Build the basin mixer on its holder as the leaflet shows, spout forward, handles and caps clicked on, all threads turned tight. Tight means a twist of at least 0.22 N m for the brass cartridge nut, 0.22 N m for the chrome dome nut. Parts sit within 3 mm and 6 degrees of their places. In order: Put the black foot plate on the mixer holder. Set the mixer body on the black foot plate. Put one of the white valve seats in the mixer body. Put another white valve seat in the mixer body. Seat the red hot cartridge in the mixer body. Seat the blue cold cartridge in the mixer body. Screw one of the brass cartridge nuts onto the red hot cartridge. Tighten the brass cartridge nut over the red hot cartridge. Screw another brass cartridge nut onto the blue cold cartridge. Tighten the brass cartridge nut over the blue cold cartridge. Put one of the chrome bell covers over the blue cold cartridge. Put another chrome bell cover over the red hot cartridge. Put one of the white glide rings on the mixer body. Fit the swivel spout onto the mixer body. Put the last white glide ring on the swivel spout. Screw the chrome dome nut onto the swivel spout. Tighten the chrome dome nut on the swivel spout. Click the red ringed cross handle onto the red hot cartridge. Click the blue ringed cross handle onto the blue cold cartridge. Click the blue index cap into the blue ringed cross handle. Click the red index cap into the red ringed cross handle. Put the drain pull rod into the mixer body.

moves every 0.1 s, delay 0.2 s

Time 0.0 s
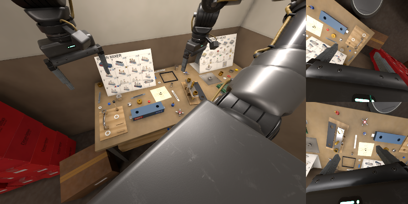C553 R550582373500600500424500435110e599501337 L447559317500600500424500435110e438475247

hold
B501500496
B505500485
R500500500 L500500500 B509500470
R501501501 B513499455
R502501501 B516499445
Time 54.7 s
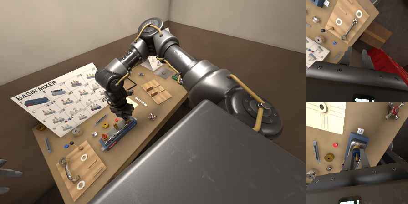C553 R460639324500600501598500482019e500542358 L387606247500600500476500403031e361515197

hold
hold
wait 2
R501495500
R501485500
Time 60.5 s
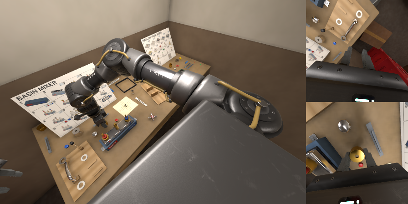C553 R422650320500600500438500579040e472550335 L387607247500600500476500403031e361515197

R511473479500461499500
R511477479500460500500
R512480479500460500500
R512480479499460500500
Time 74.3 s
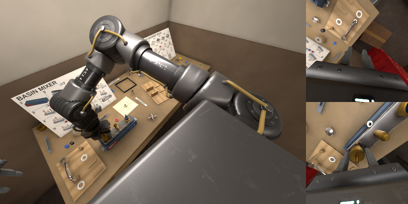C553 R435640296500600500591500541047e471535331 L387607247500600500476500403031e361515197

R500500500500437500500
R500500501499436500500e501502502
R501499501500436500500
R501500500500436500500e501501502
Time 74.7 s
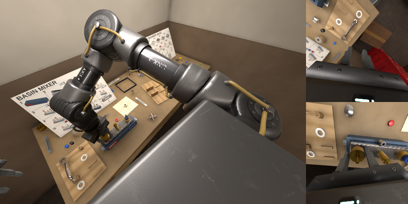C553 R435640295500600500526500596047e470531328 L387607247500600500476500403031e361515197

R500500500500437500500
R500500499499437500500e501503502
R500499500500436500500
R501500500500443500500e501504503
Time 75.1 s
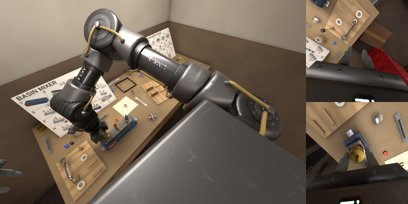C553 R435640296500600500441500581047e470531328 L387607247500600500476500403031e361515197

R500500500500455500500
R500500500499471500486
R500500501500486500500
hold
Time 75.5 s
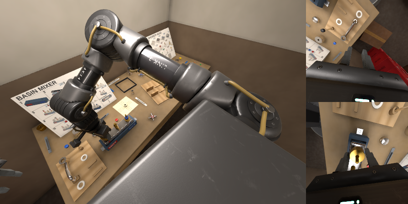C553 R435640295500600500402500522047e470531329 L387606247500600500476500403031e361515197

hold
R500500500500513500490
R500501500500535500490
R500501500500552500500
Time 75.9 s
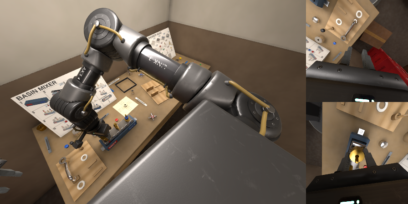C553 R435640296500600500401500516040e470531328 L387607247500600500476500403031e361515197

R500501500500558500500
R500501500500559500500
R501501500500560500500
R501501500500560500500
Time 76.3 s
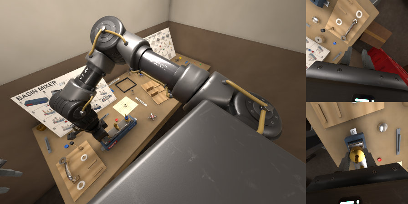C553 R435640296500600500434500576040e471535331 L387607247500600500476500403031e361515197

R501501500500560500500e502513505
R500501500500560500500
R500501500500559500500
R500501499500559500500
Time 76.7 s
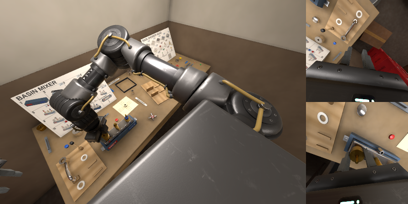C553 R435640296500600500512500599040e472541334 L387607247500600500476500403031e361515197

R501501499500560500500e501508502
R500501499500560500500e499500499
R500501499500560500500
R500501499500559500500e500500500
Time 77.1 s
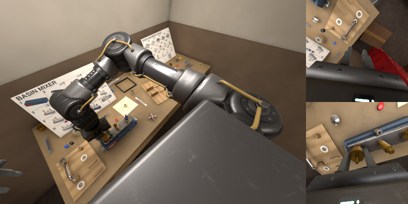C553 R435640295500600500581500558040e473545336 L387607247500600500476500403031e361515197

R500501499500559500500e499501498
R500501499500560500500e500499500
R500501499500560500500e499499499
R500501499500559500500
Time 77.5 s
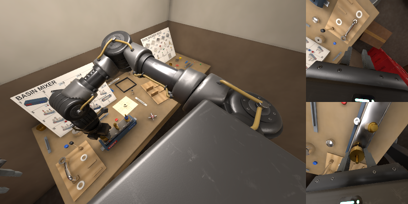C553 R435639296500600500598500480040e473545336 L387606247500600500476500403031e361515197

R500501499500559500500e499499499
R500501499500559500500e499498499
R500501499500560500500
R500501500500547500500
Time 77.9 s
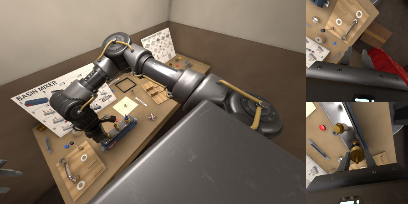C553 R435640295500600500551500414040e473546336 L387607247500600500476500403031e361515197

R500501500500526500500
hold
hold
hold
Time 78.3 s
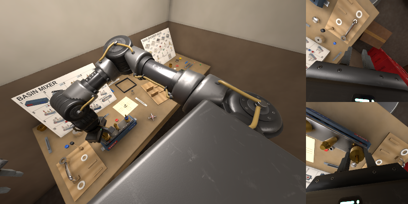C553 R435641296500600500500500400040e473548336 L387607247500600500476500403031e361515197

R500501500500499500510
R500501500500499500507
hold
hold
R500499500500487500500
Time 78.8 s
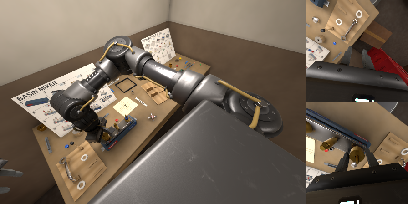C553 R435641296500600500500500400050e473548336 L387607247500600500476500403031e361515197

R500499500500463500500e499489498
R500499500500444500500
R500499500500437500500
R500499500500437500500e497485494
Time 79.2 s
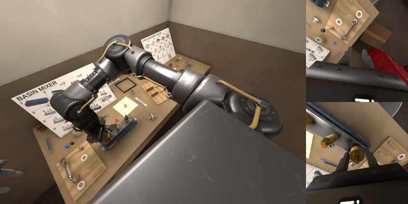C553 R435640295500600500522500402047e473546336 L387607247500600500476500403031e361515197

R501500500500436500500
R501500500500436500500
R500500500500436500500e498485494
R500499500500436500500
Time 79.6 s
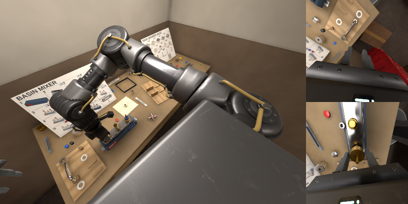C553 R435640295500600500589500454047e472540334 L387607247500600500476500403031e361515197

R500499500500436500500
R500500500500437500500e497485491
R501500500500437500500
R500500501500437500500e499494497
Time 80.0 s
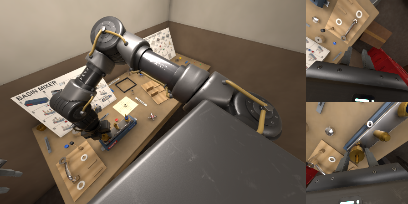C553 R435640295500600500591500541047e471535331 L387607247500600500476500403031e361515197

R500500500500436500500
R500500500500436500500e501502502
R500500500500436500500
R500500500500436500500e502502504
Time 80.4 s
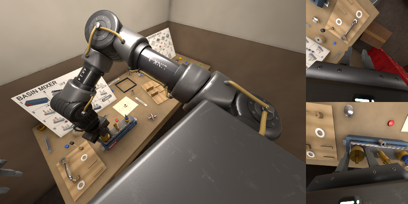C553 R435640296500600500526500596047e470531328 L387607247500600500476500403031e361515197

R500499500500436500500
R501500500500436500500e501503503
R500500500500436500500
R500500500499442500500e502503504
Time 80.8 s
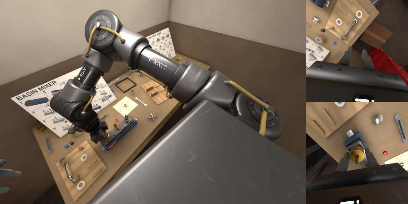C553 R435640295500600500441500581047e470531328 L387607247500600500476500403031e361515197

R500500500500455500500
R501500500500471500486
R500500500500486500500
R500499500
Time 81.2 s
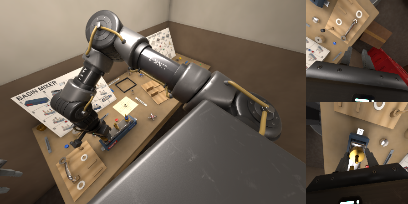C553 R435640295500600500401500516047e470532329 L387607247500600500476500403031e361515197

hold
R500500500500513500490
R500501500500535500490
R500501500500552500500
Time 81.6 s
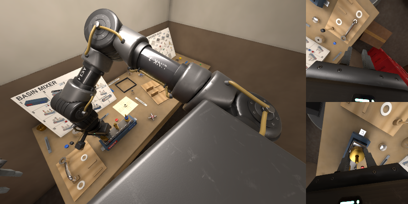C553 R435640295500600500400500503040e470531328 L387607247500600500476500403031e361515197

R500501500500558500500
R500501500500560500500
R500501500500560500500
R500501500500560500500
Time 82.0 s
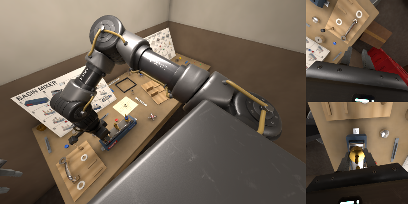C553 R435640295500600500420500559040e471535331 L387607247500600500476500403031e361515197

R500501500500560500500
R500501500500560500500
R500501500500559500500e502512504
R500501500500559500500
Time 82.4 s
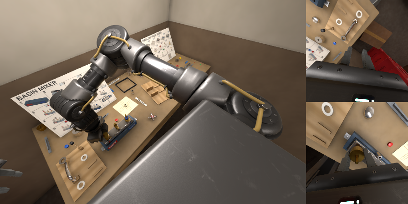C553 R435640296500600500490500600040e472541334 L387607247500600500476500403031e361515197

R500501500500559500500e501507502
R500501500500560500500e500501500
R500501500500559500500
R500501500500560500500e500498500
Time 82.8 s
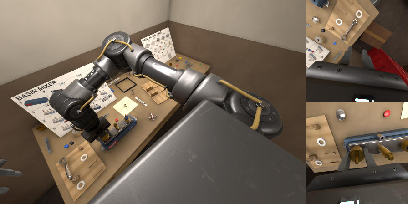C553 R435640296500600500567500574040e473546336 L387606247500600500476500403031e361515197

R500501500500560500500
R500501500500559500500e500501500
R500501500500559500500e500499500
R500501500500559500500
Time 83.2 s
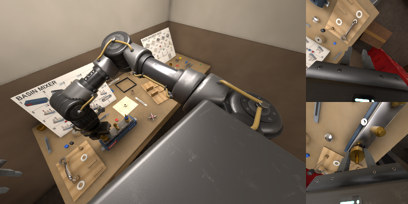C553 R435640296500600500600500501040e473545336 L387606247500600500476500403031e361515197

R500501499500560500500e500500501
R500501500500560500500e500499500
R500501500500559500500
R500501500500547500500e500502500
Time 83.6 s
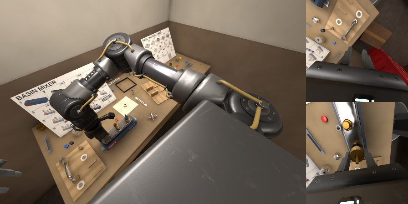C553 R435640296500600500568500427040e473546336 L387606247500600500476500403031e361515197

R500501499500526500500
hold
hold
hold
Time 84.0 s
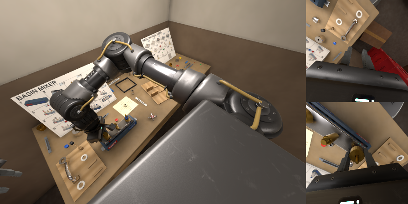C553 R435641296500600500515500401040e473546336 L387607247500600500476500403031e361515197

R501501500500502500510
hold
hold
hold
R501498500
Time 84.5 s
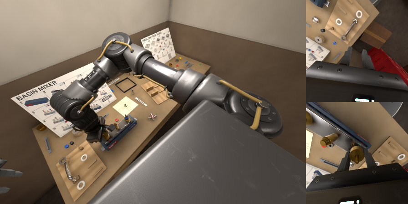C553 R435640296500600500513500401041e473546336 L387607247500600500476500403031e361515197

R501490500
R500479500
R500464500e504463498
R500453500e506452496
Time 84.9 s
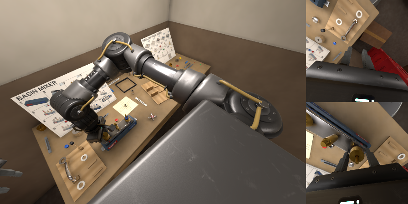C553 R435639296500600500512500401050e473545336 L387607247500600500476500403031e361515197

R500451499e508455496
R501459499
R500478500
R500495501
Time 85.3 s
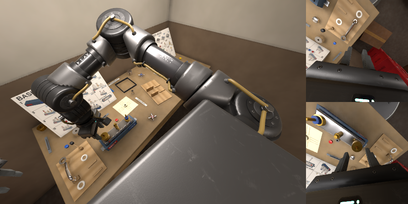C553 R435623296500600500512500401050e475530335 L387607247500600500476500403031e361515197

hold
hold
hold
hold
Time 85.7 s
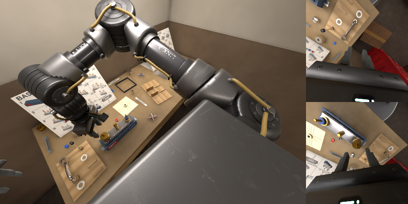C553 R435618295500600500512500401050e477526335 L387607247500600500476500403031e361515197

B500500497
R500501500 B500500490
B500500478
R501500501 B500500467
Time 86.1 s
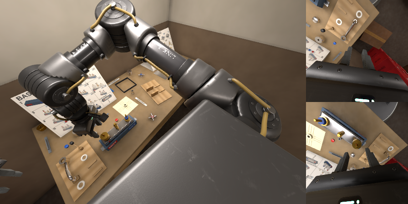C553 R435618296500600500512500401050e476526335 L387607247500600500476500403031e361515197

B500500456
L502499502 B500500447
R501500501 L501500502 B500500439
B500500433
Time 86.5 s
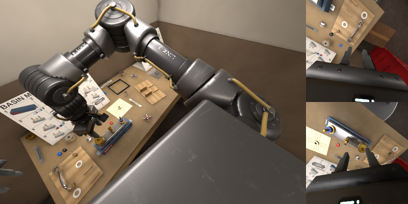C553 R436618296500600500512500401050e477526335 L387607247500600500476500403031e361515197

R501500501 B500500428
B500500423
B500500423
R501500500500501500500 L501499500 B500500422
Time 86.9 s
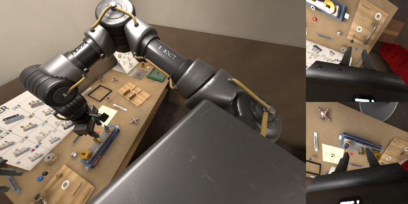C553 R436618296500600500512500401050e477526335 L387607248500600500476500403031e361515197

B500500425
B500500428
B500500432
B500500440
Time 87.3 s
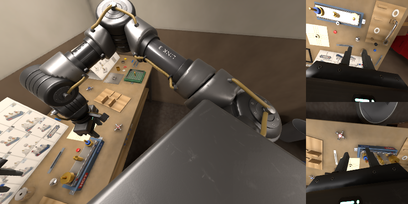C553 R436618296500600500511500401050e477526335 L387607248500600500476500403031e361515197

B500500447
B500500456
R499499499 B500500466
R499499499500499500500 L500500498 B500500478
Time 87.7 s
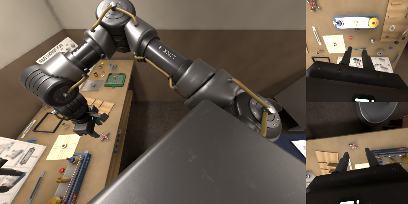C553 R436618296500600500511500401050e477526335 L387606248500600500476500403031e361515197

B500500489
R499500498 L499500498 B504500497
B514500500
B527500501
